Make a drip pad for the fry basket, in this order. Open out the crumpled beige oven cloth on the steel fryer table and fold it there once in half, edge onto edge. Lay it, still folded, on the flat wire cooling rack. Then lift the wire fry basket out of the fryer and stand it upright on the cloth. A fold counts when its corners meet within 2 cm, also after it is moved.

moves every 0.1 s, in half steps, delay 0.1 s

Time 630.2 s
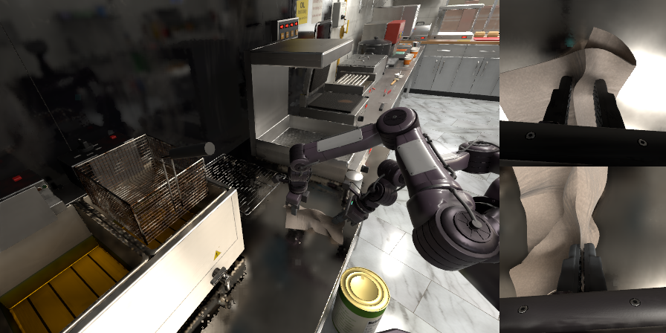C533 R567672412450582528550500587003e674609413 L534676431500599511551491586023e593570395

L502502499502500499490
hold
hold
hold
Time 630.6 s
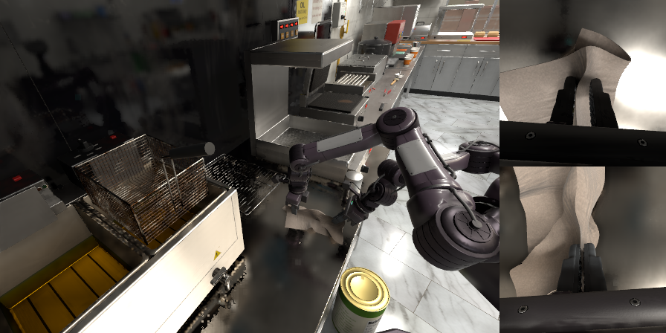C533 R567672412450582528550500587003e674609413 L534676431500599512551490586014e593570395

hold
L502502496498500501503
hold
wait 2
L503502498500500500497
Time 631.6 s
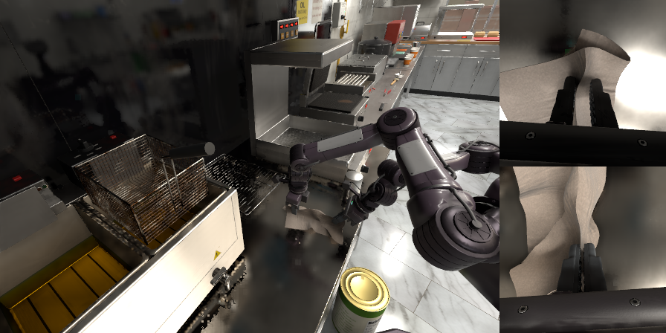C533 R567672412450582528550500587003e674609413 L534676431500599511551490586014e593570395

hold
L503502498500500500493
L503502498500500500493
hold
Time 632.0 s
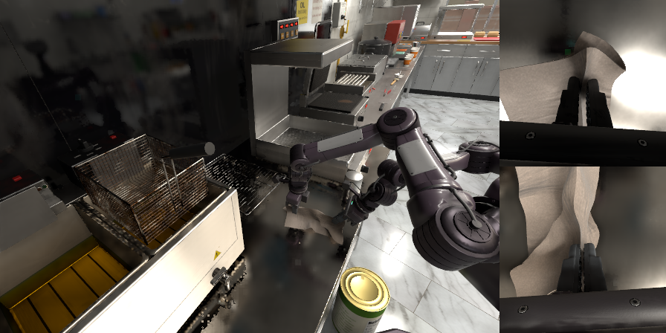C533 R567672412450582528550500587003e674609413 L534676431500599511551490586007e593570395

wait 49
L502500496
hold
hold
hold
hold
L503498498
L503496498
hold
L501496497
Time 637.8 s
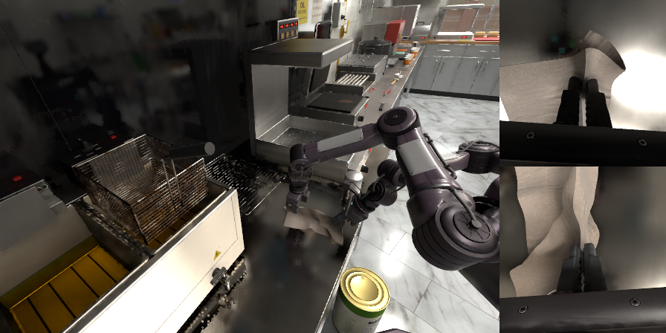C533 R567672412450582528550500587003e674609413 L534676431500599511551490586006e594570395

hold
hold
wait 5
L502496499498500501500
L502494499497500502500
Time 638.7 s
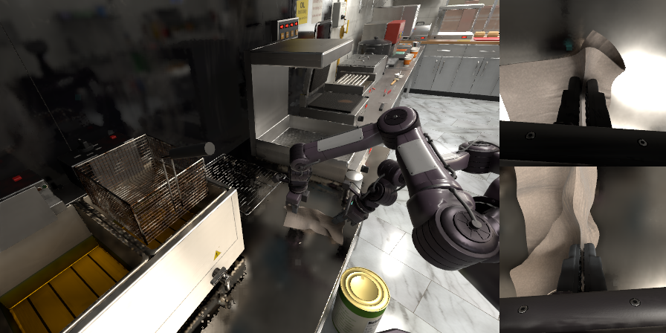C533 R567672412450582528550500587003e674609413 L534675431500599511551491586006e594570395

L502488499495500503495
L502482499493500504500
L502480499493500504500
L501480497493500504500
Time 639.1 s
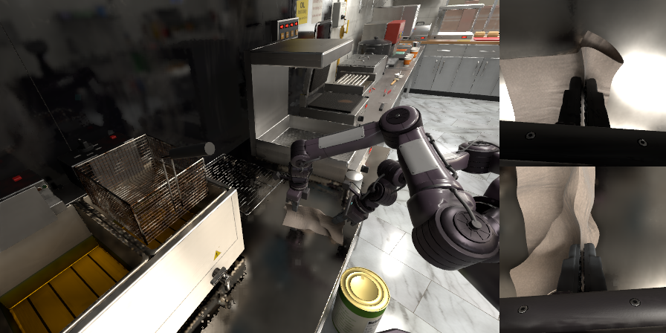C533 R567672412450582528550500587003e674609413 L534672431498600506551496586003e595569395

L501484497495500503500
L502490499497500502500
L502494499
L502496499499500503500
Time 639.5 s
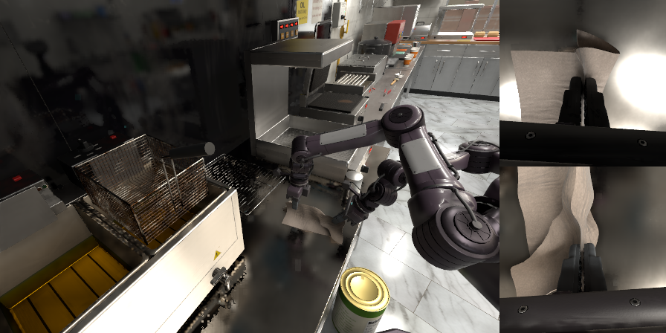C533 R567672412450582528550500587003e674609413 L534670431496600503551499586003e596569395

hold
hold
hold
Le486492499
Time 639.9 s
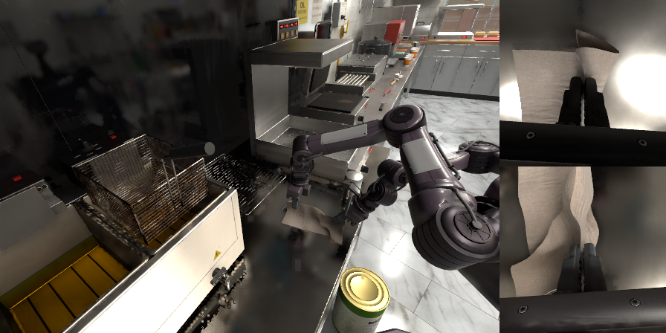C533 R567672412450582528550500587003e674609413 L533670431495600503551500586003e596569395

Le479480496
Le478478494
Re497486502
Re494462506
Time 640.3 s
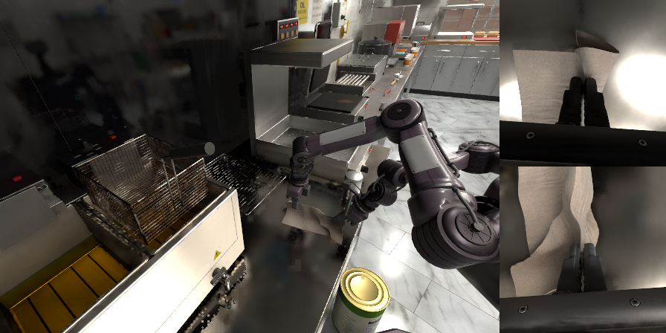C533 R567672412450582528550500587003e674609413 L533670431495600503551500586003e594565393

Re489448504
Re487448501
R502496496e490454503 L502496499
R503486498497500502500e500470500 L501488497499500503500
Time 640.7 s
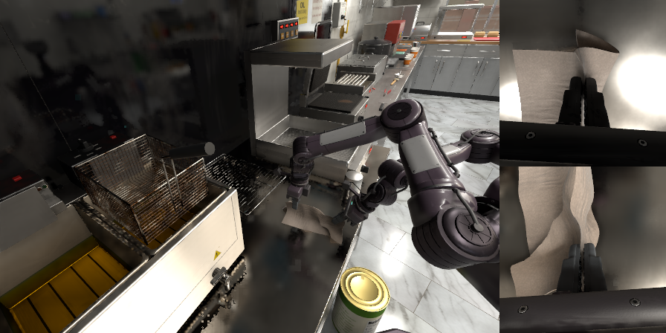C533 R567672412450582528550500587003e672599414 L533670431495600503551500586003e594565393

R503476498493500504500e512488505 L499476498496500505500
R504460500490500506500 L500462500493500508500e504478491
R500450500486500508500 L498452501491500512500e504468484
R493442500483500510500 L491444501490500515500e501464481
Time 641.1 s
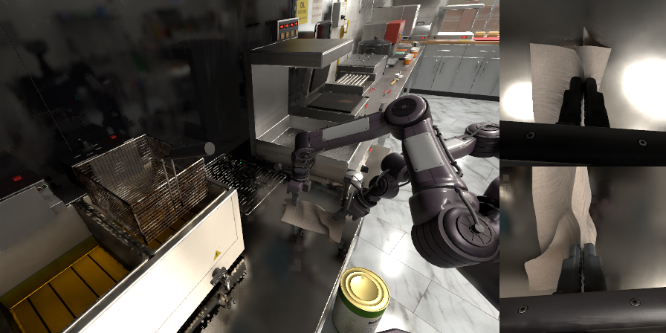C533 R567665412447582523550507586003e674594415 L533664431490600499551506586003e595562392

R485440497483500510500 L482442501488500516500e494466482
R477438500483500510500 L475440501486500515500e491476489
R468442500481500511500 L466442501486500515500e491492496
R460452502481500511500 L458450503486500515500e486504504
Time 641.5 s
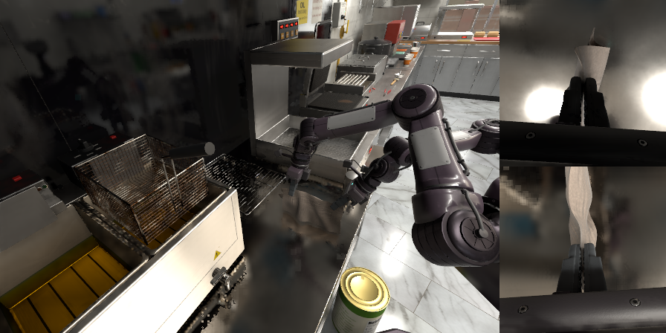C533 R562652412441580513549523584003e677592415 L528652432479597490549519585003e596554388

R455464505483500510500 L454462504485500513500
R448478507484500509500 L447478505486502512500
R441490506486500508500 L440488507487502510500
R440496507488500507500 L438494508487500510500
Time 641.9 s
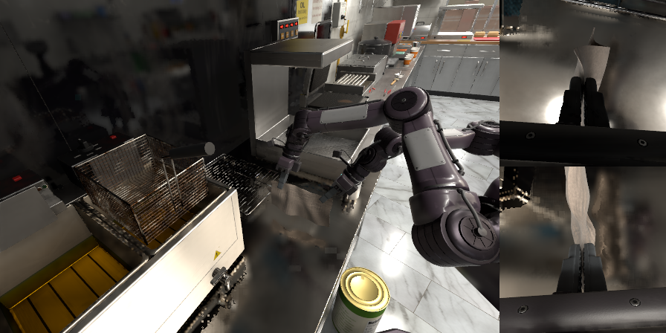C533 R551646413436577502547537580003e672592414 L517645434470593480548533582003e592556389

R441496509489500509500e451502480 L438494508487500510500
R442496508489500509500e449498476 L442494508489502509500
R451496507489500509500 L451492507492502509500
R465496504491500505500 L465494504492500507500
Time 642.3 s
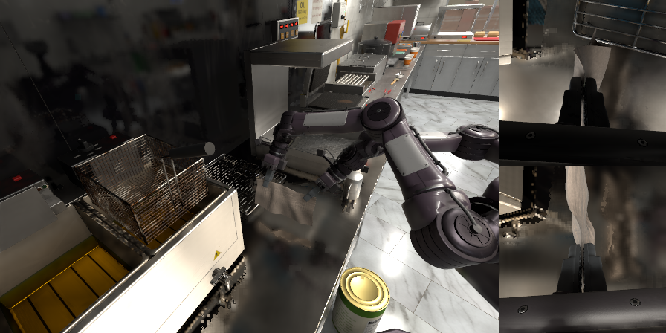C533 R537646416432573495544547577003e661593409 L503644436464589472546543578003e581562392

R480496502495502503500 L479496500496500505500
L492496498
L501496497
hold
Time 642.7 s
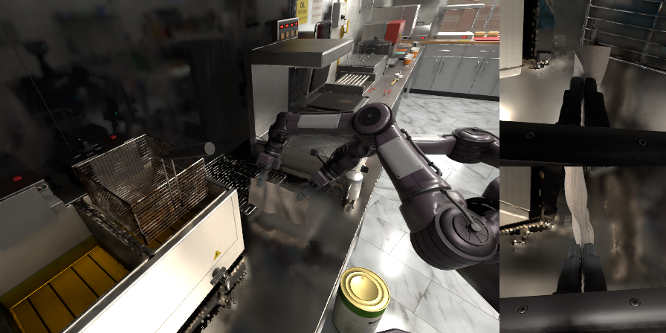C533 R533645416430571493544550575003e656593406 L498644437462587469544547577003e576565393

hold
hold
hold
hold
